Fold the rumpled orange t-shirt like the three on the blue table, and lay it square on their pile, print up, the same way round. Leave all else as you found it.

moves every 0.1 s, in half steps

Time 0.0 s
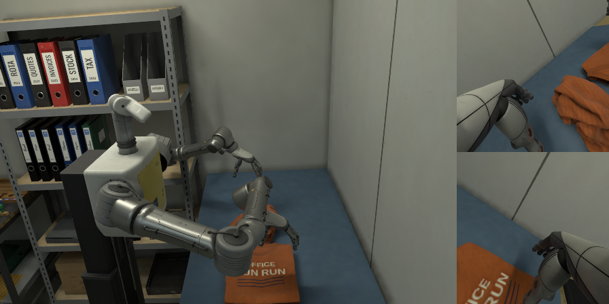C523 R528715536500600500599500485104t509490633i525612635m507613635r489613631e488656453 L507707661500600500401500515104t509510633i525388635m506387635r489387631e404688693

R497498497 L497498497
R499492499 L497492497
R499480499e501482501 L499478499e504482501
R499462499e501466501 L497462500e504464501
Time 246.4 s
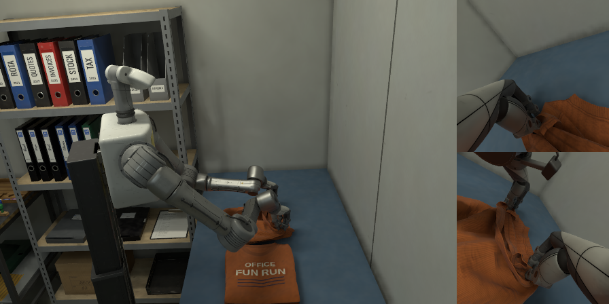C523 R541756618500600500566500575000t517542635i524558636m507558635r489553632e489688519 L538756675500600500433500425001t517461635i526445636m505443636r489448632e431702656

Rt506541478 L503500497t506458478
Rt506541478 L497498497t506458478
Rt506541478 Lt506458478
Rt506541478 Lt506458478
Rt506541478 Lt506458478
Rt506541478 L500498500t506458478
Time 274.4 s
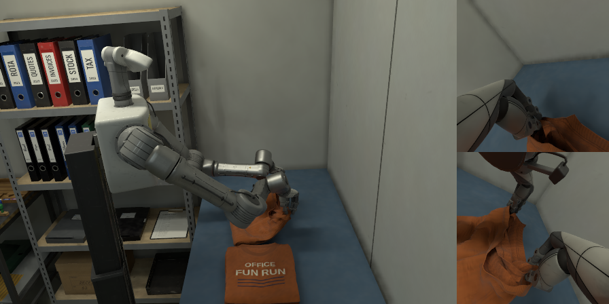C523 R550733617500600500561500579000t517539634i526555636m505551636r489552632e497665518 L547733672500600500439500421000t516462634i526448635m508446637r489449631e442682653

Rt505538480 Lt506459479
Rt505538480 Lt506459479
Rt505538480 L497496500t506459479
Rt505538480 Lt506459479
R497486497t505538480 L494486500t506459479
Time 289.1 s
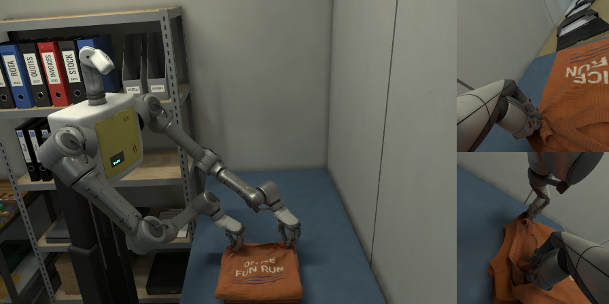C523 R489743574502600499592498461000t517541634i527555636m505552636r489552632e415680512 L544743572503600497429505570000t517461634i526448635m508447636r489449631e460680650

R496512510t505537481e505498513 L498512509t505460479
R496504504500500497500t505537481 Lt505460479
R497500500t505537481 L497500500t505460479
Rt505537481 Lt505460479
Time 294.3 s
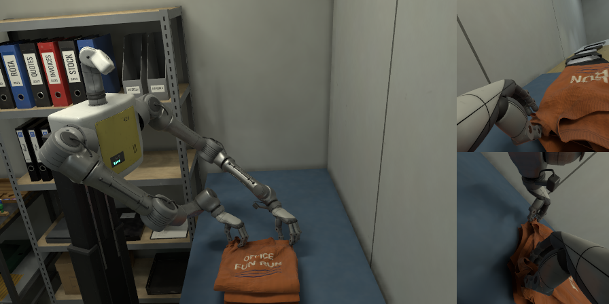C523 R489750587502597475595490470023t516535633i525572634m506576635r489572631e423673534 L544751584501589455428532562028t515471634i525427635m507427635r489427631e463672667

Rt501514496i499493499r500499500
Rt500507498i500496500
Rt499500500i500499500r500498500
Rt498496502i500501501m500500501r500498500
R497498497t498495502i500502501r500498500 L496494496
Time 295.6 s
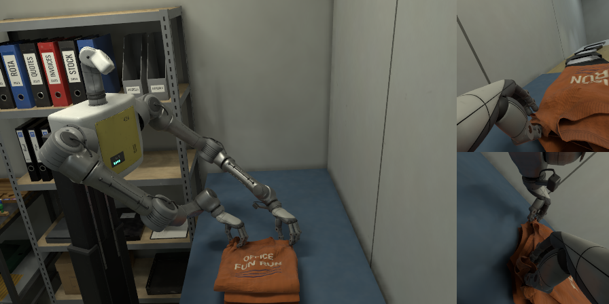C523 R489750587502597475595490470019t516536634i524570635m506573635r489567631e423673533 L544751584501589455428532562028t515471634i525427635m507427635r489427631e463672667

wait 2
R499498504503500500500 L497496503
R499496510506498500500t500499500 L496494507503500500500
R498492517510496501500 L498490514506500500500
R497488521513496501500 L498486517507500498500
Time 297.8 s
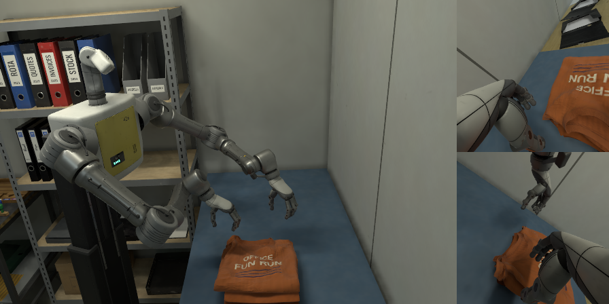C523 R478718576494600501599506484064t512511634i525591635m506591635r489591632e428661494 L537716593487599505424487563064t512490634i525409636m507409635r489409631e469659676

R470458419 L480450490516498506500
R477468436e484478437 L484462491512498505500
R487482464 L488480495
L496492499501500501500
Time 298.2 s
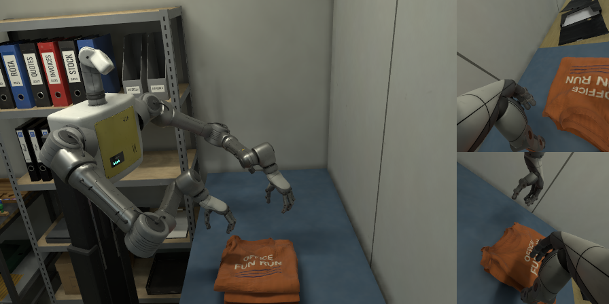C523 R473711563493600502599508485064t512511634i525591635m506591635r489591632e425658481 L534708591484598513423480561064t512490634i525409636m507409635r489409631e473656674

R497498500499500501500
R497498500
hold
hold
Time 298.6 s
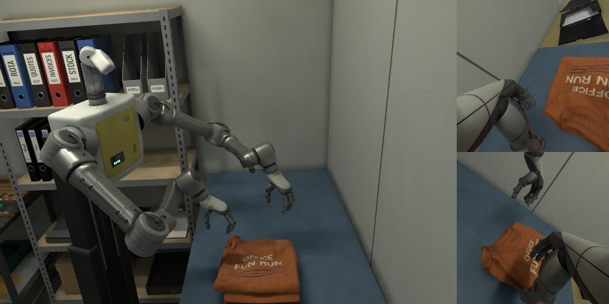C523 R473711563492600501599508485064t512511634i525591635m506591635r489591632e425657481 L534709592484598513423479561064t512490634i525409636m507409635r489409631e473655674

L496498496
R497500497 L496498496
hold
hold
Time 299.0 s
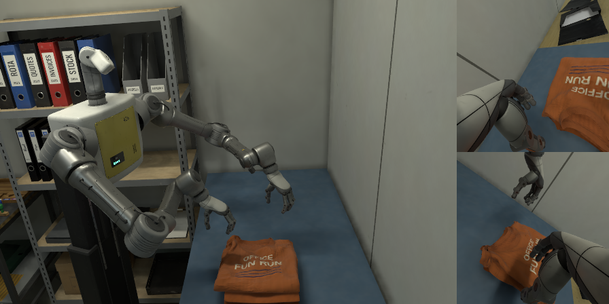C523 R473711562492600501599508485064t512511634i525591635m506591635r489591632e425657481 L534709591484598513423479561064t512490634i525409636m507409635r489409631e473656674

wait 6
Rt500502500i500503500
Rt503521501i500513499m500509501r500504500
Rt509552495i502536491m500534500r498521499
Rt514574479i503554475m499557488r496544490
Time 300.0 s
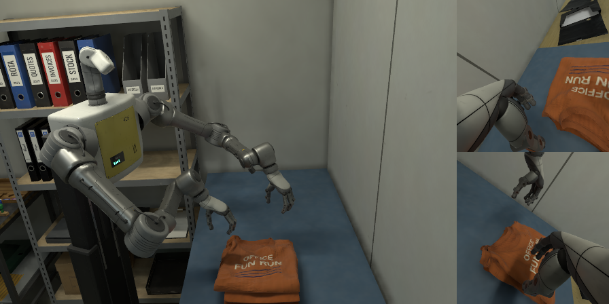C523 R473711562492600501599508485057t516534635i526608633m507606637r488599632e425657481 L534709591484598513423479561064t512490634i525409636m507409635r489409631e473656674

Rt514569468i503542476m498558476r494550481
Ri502524480m498531482r495534482
Rt504517487i501509491m499511490r497515489
Rt501505495i500505495m500506493r498510490
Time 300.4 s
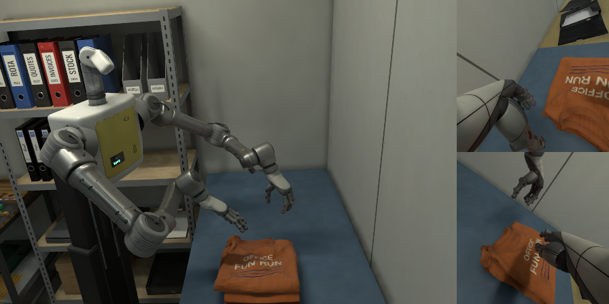C523 R473711562492600501599508485040t529600606i529652608m505660616r482648614e425657481 L534709591484598513423479561064t512490634i525409636m507409635r489409631e473656674

Rt501504496
R503504494
R515518484498502496500
R531534472498502490500
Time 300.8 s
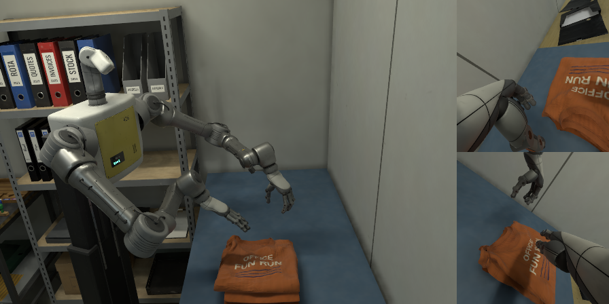C523 R475713561493600501599507485040t530604602i529655605m505665610r481656605e424658480 L534709591484598513423479561064t512490634i525409636m507409635r489409631e473656674

R546552461498504485500
R553562456498506482500e481516494
R550566456498506479500e483518498
R546562461496506478500
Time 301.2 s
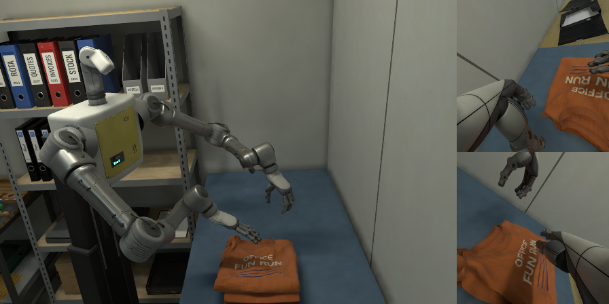C523 R486725553504600499598496481039t530604601i529655605m505665610r481656605e421661479 L534709591484598513423479561064t512490634i525409636m507409635r489409631e473656674

R538560467496506478500
R531558474498506479500
R520558481498504479500
R513556485498504485500e486526522
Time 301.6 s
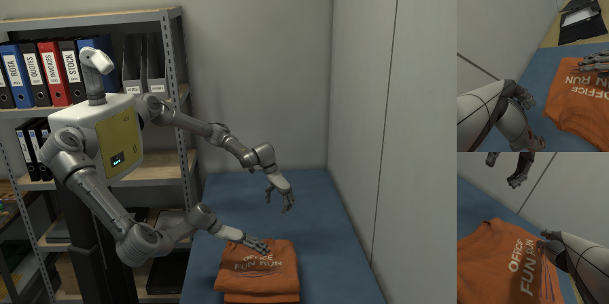C523 R493737548518598495596482478039t530605601i529655605m505665610r481656605e416667482 L534709591484598513423479561064t512490634i525409636m507409635r489409631e473656674

R511554488498502490500e491520522
R510550492e494516522
R504548496501500499500e494518522
R501542496e495514520
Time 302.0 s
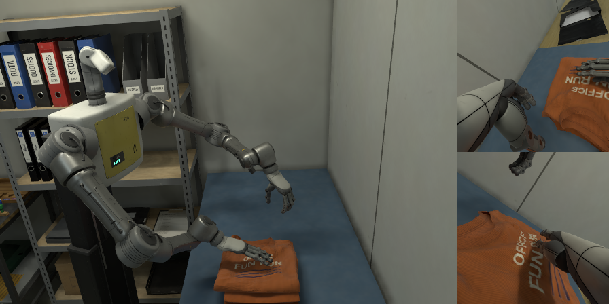C523 R496747546521598494595478478039t530604601i529655605m505665610r481656605e415671486 L534709591484598513423479561064t512490634i525409636m507409635r489409631e473655674

R500538497e497514519
R499532499
R497530497
R496526499
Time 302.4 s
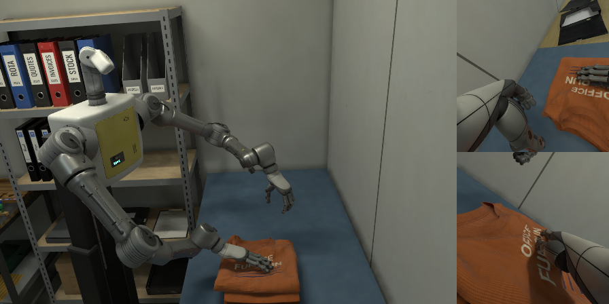C523 R496756545521598495595478477039t530605601i529655605m505665610r481656605e413674489 L534709591484598513423479561064t512490634i525409636m507409635r489409631e473656674

R497524500
R497520500
R499514499
hold
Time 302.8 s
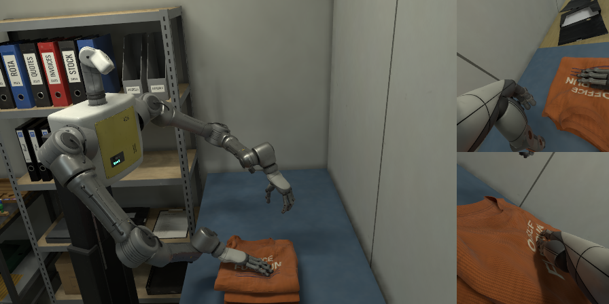C523 R496760546522598495595478477039t531605600i529655605m505665610r481656605e412676492 L534709591484598513423479561064t512490634i525409636m507409635r489409631e473656674

R499502499
hold
Rt500498502
hold
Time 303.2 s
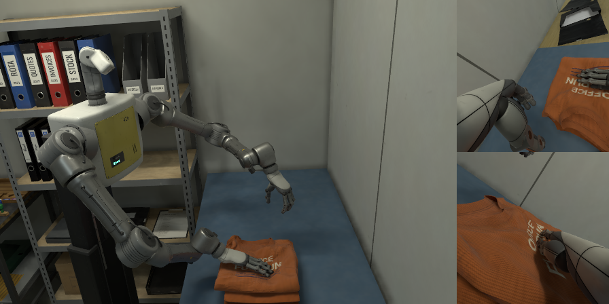C523 R496760546522597495595478477038t531606600i529655605m505666610r481656605e412676492 L534709591484598513423479561064t512490634i525409636m507409635r489409631e473656674

hold
R497496500
R497492500
R499484499
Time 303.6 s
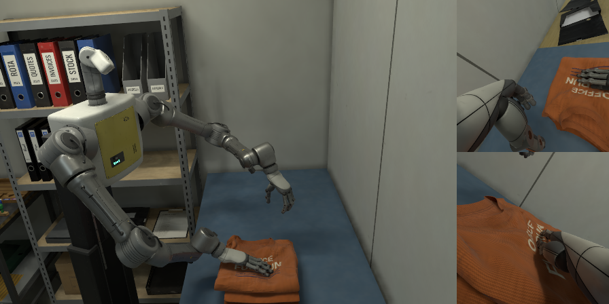C523 R496760546522597495595478477039t530605601i529655605m505666610r481656605e412676492 L534709591484598513423479561064t512490634i525409636m507409635r489409631e473656674

R499476499e511486488
R499468499
R497462497
R496458499t500501500
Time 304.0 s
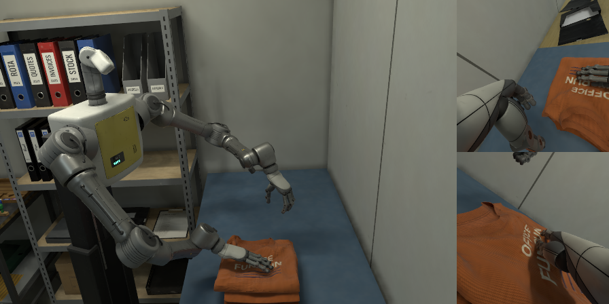C523 R496754546522598495595478477040t530604602i529655605m505666610r481656605e413674489 L534709591484598513423479561064t512490634i525409636m507409635r489409631e473656674

R497454500
R496448502e512480481
R490440505e513476480
R483436509e512476478
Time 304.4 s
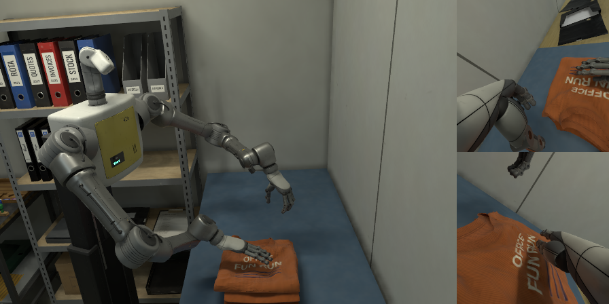C523 R495744546522598495595478477039t530605601i529655605m505666610r481656605e415670484 L534709591484598513423479561064t512490634i525409636m507409635r489409631e473656674

R479434511500498503500e510478480
R472436513500496508500e512476478
R467438513502496513500e513472477
R460438515502494515500
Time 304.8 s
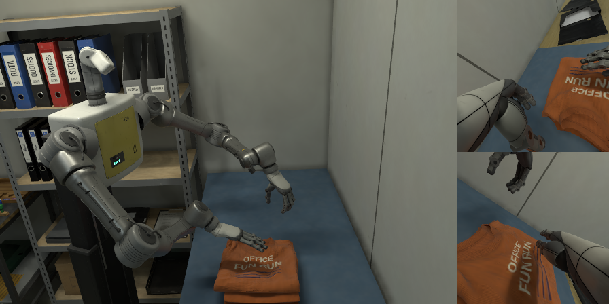C523 R491732548518598496596481479040t530604601i529655605m505665610r481656605e417665479 L534709591484598513423479561064t512490634i525409636m507409635r489409631e473656674

R451440515504494517500
R441442517502494518500
R435442522502494518500e509478484
R437450519502494515500e511478488
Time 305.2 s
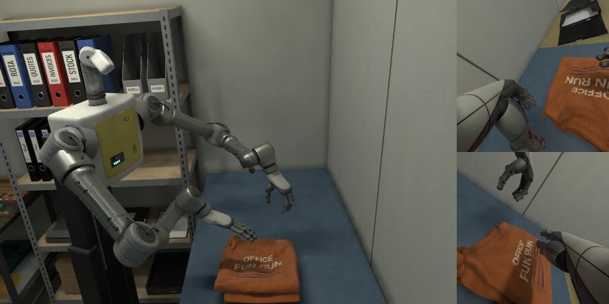C523 R479719553506600499598494483040t530604601i529655605m505665610r481656605e418661475 L534709591484598513423479561064t512490634i525409636m507409635r489409631e473656674

R448462515502496513500
R465476509500496508500
hold
R494498500
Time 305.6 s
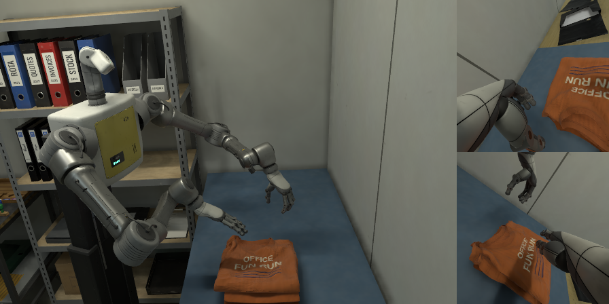C523 R471714555500600500599500486040t530604601i529655605m505665610r481656605e418659474 L534709591484598513423479561064t512490634i525409636m507409635r489409631e473656674

hold
R497498500
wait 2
R497498503
hold
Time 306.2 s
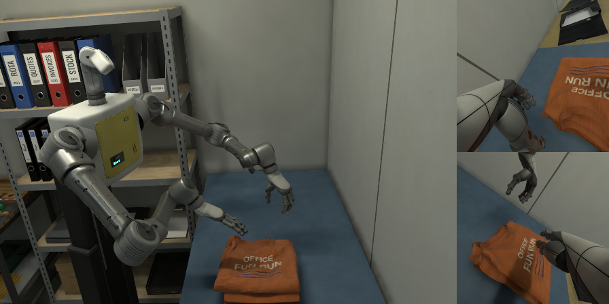C523 R471714555500600500599500486040t530604601i529655605m505665610r481656605e419659474 L534709591484598513423479561064t512490634i525409636m507409635r489409631e473656674

R499498501
hold
hold
R494490497501498501500 L492488490500498500500t500502500i500498500m500498500r500498500
